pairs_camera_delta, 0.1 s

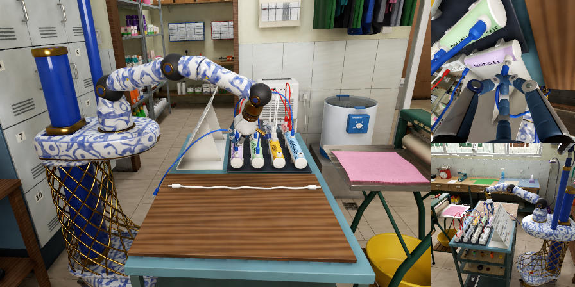R 83 -7 1133, -24 59 77, -88 22 -43, 0, tips 0 -8 148, 5 4 147, -8 7 148. Base. Camera 1345, -4 -93 -37

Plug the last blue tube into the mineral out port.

position x=+1 y=+3 z=+1 grip=-1 thumb thumb_x=+0 thumb_y=+8 thumb_z=-4 index index_x=-8 index_y=-5 index_z=-4 middle middle_x=+9 middle_y=-8 middle_z=-6 | base forward=+0 left=+0 turn_left=+0.0
